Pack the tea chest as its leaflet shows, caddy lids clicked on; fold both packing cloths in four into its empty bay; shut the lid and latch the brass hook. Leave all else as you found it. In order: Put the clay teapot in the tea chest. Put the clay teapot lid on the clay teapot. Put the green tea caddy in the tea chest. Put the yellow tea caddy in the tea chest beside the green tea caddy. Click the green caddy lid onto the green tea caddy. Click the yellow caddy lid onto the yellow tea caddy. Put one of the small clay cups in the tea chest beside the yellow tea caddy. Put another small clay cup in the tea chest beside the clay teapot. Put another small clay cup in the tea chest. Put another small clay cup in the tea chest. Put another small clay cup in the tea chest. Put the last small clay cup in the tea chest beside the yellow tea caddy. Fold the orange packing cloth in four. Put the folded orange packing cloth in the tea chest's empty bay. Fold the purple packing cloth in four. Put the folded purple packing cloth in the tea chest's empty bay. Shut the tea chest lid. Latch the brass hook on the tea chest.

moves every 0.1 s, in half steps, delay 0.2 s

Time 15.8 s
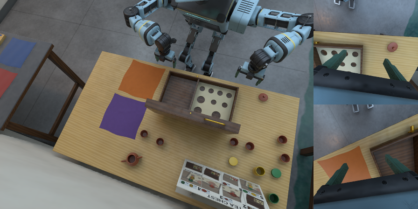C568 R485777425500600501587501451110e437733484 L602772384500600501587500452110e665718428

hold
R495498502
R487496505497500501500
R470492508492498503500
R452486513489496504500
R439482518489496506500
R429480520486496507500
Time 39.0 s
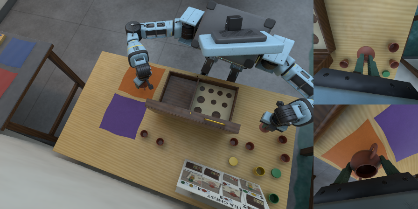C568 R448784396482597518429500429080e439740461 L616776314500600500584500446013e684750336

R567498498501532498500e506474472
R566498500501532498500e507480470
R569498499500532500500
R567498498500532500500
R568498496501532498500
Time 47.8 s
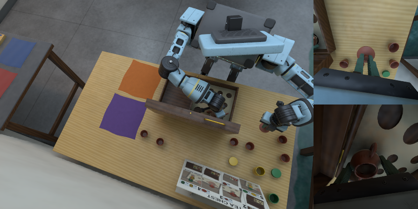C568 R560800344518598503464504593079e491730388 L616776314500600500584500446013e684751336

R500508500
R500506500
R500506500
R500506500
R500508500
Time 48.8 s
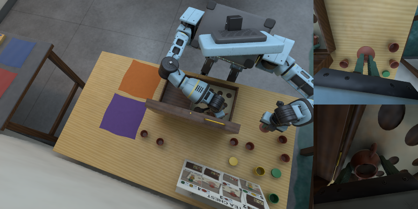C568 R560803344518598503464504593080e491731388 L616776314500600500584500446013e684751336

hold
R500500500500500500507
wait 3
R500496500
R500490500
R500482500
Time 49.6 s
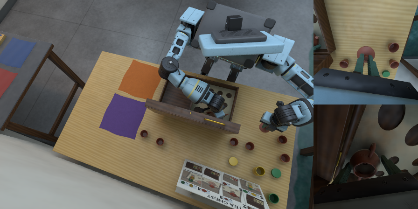C568 R560803344518598503464504593087e491732388 L616776314500600500584500446013e684751336

R500474500
R499468502
R498464504
R497458507
R493450515
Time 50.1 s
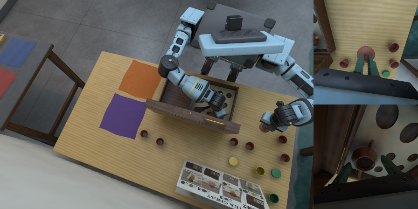C568 R560797344518598503464504593087e490729389 L616776314500600500584500446013e684751336

R493452516
R493462515
R496476509
R498490504
hold
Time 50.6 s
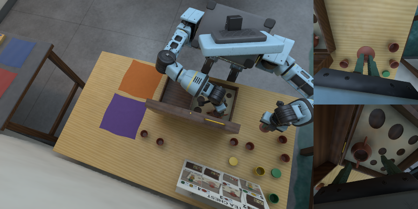C568 R558785347518598502464504593087e488722392 L616776314500600500584500446013e684751336

hold
R491500505
R481498513502502501500
R462496525
R447494535502502501500 L497500501
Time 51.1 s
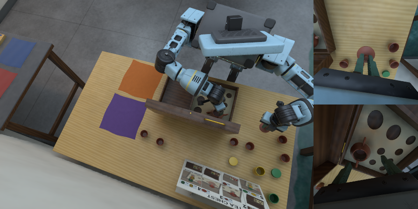C568 R557784349518598503464504593087e487721393 L616776314500600500584500446013e684751336

R436492543502504501500 L489500504
R430492547504504502500 L480500511e489496491
R426492547504504502500 L462502520e477486483
R426492547504504502500 L445502528e465482475
R424492546504504502500 L436502530e461484471
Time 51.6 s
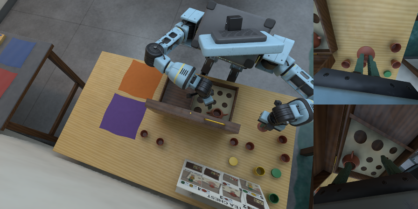C568 R541782359517598504467502594087e473720402 L613776316500600500584500446013e682750335

R421494543502506501500 L435504532e454478470
R419496538501506503500 L434504534e450478470
R418496535500506504500 L431500535e443486470
R419496533500508504500 L431502535e440480473
R419496533501508503500 L432504533e441480475
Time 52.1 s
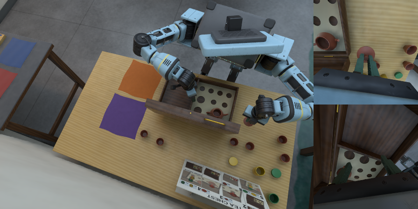C568 R521780370516599505471500596087e457720420 L597777323500600500584500446013e670745327

R418498535501508503500 L432504533e434490476
R418498535500508504500 L432502533e429496478
R419496533498506504500 L431502535e427494482
R418498535498506504500 L433504535e429482487
R416496534500508504500 L437504533e435474492
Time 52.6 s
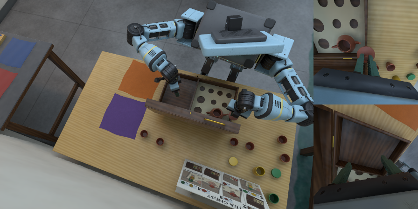C568 R497779381513599503479500598087e446722440 L577778334501600500584499446013e652741321

R416496534501508503500 L443506529e441484495
R419496533501508503500 L455514521501502503500e455498497
R419500533500508504500 L469522514e472504498
R425496529498506504500 L481522507e483510499
R437496528499506502500 L488524503e487516499
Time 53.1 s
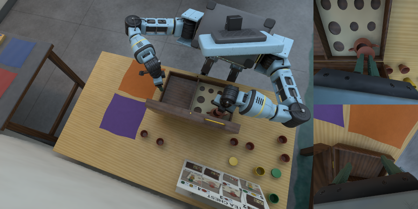C568 R474779391511599502486499599087e441727460 L562780341500600500584500446013e635738318

R453498520501506503500 L493520501e494510499
R471500511 L498512499
R487500505 L500506500
L500502500
hold
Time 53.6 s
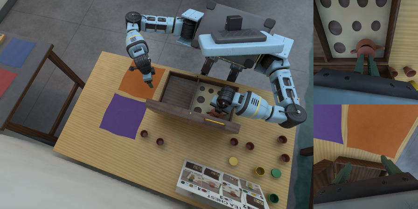C568 R461778396509600501491500600087e440731470 L559785342500600500584500446013e632740318

hold
L500502500
L502506501
L502508501
L502508501
L501508503
L499508502
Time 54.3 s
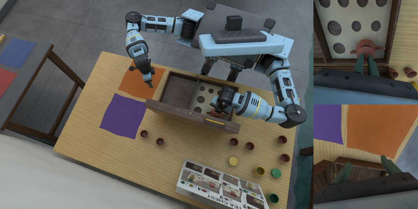C568 R461778396509600501491499600087e440731471 L559786342500600500584500446013e632741318

L500508500
L500508500
L500508500
L500508500
L500508500
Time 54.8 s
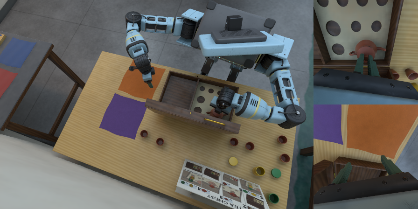C568 R461778396509600501491499600087e440731471 L560789342500600500584500446013e632742318

L500508500
L500508500
L500508500
L500500500
hold
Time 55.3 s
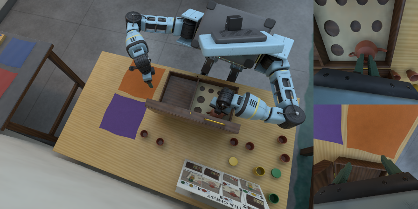C568 R461778396509600501491499600087e440731471 L560791342500600500584500445013e632743318

hold
hold
hold
hold
L500500500500500500518
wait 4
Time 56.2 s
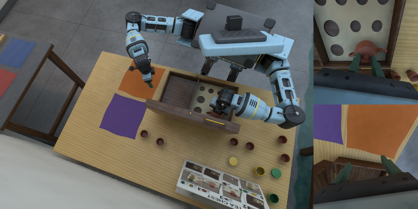C568 R461778396509600501491499600087e440731471 L560791342500600500584500445031e632743318

L500496500
L500490500
L501478498
L503466499500500500503
L511460496
L519460491500498500505
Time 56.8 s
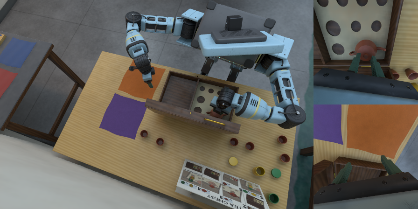C568 R461778396509600501491499600087e440731471 L560787342500600500584500446031e632742318

L539468483
L556478473497500501506
L570488466
L578492463497498501505
L581494462e588500523
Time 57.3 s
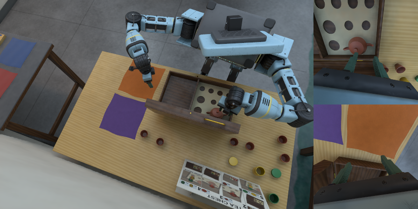C568 R461778396509600501491499600087e440731471 L568779338499600499584500446045e641739319

L580494464498500499505e589500527
L580494464498500499500e584502532
L581494462497498501505
L578494459497498501500
L575494457496500500500
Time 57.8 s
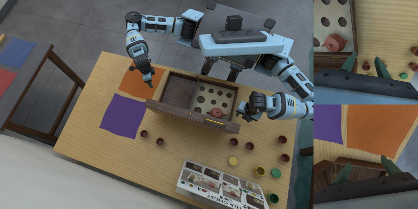C568 R461778397509600501491499600087e440731471 L590777328498600498585500447055e666739325

L567496449495500502500
L556500440491500505503
L546502429489502506500
L538504421488504508500
L532506416487504509500
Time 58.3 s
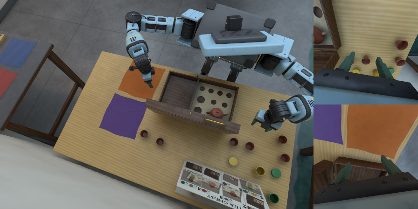C568 R461778397509600501491500600087e440731471 L610776313494599492585500447063e684742336

L533506414485504509500
L533506414485504509500
L530504415484504510504
L530504415484504510500
L530504415484504510500e505498502
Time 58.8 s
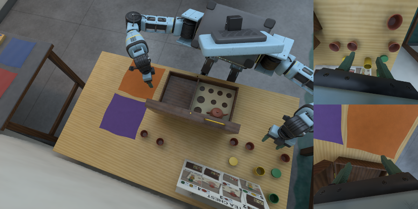C568 R461778397509600501491499600087e440731471 L619778290485597480582501443064e689744341

L528506414485504509500e500498500
L526506415485504509500
L517510415487504509500
L506512415487504509500
L493518413490504508500
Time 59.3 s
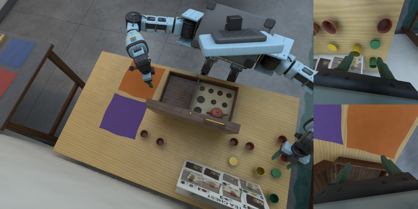C568 R461778397509600501491499600087e440731471 L628780266476592468580500440067e690745342

L482522415490502508500
L472522417490502507500
L469524418492502507500e439506456
L470522422492502507500
L473520428493502506500
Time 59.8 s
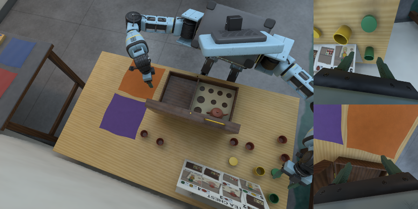C568 R461778396509600501491499600087e440731471 L625785243469587461578500437067e680747333

L477516444493500506500
L482510463
L489506482497500501500
L494502493
hold
